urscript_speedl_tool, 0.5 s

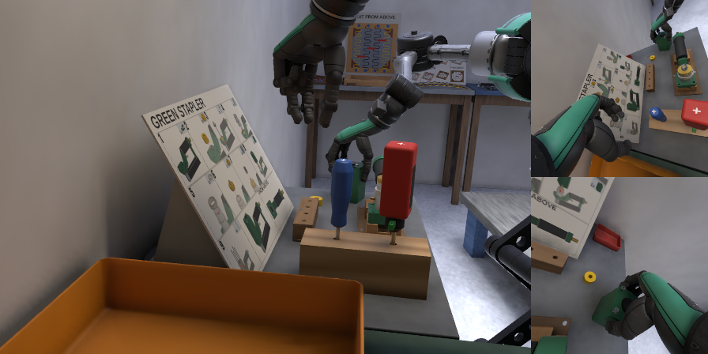R 198 324 1177, 0 100 0, -87 0 50, 53, tips 15 12 125, 21 80 126, 4 80 126, -13 80 122, -28 74 109. L 68 117 722, -2 99 -10, 43 -8 -90, 43, tips 15 -18 124, 24 -76 125, 6 -76 125, -10 -40 66, -21 -39 60. Base. Camera 1186, 1 27 96, 100 -2 0

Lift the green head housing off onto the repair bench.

speedl(in_tool([0.000, -0.001, 0.002, 0.00, 0.00, 0.00]), a=5) # right
rq_move(75) # right
set_thumb([0.002, -0.022, 0.000]) # right
set_index([0.000, 0.023, 0.000]) # right
set_middle([0.000, 0.023, 0.000]) # right
set_ring([0.000, 0.022, 0.000]) # right
set_little([0.000, 0.028, 0.000]) # right
speedl(in_tool([0.000, 0.000, 0.000, 0.00, 0.00, 0.00]), a=5) # left
rq_move(140) # left
set_thumb([0.000, 0.000, 0.000]) # left
set_index([0.000, 0.000, 0.000]) # left
set_middle([0.000, 0.000, 0.000]) # left
set_ring([0.000, 0.000, 0.000]) # left
set_little([0.000, 0.000, 0.000]) # left
set_base([0.000, 0.000, 0.000])
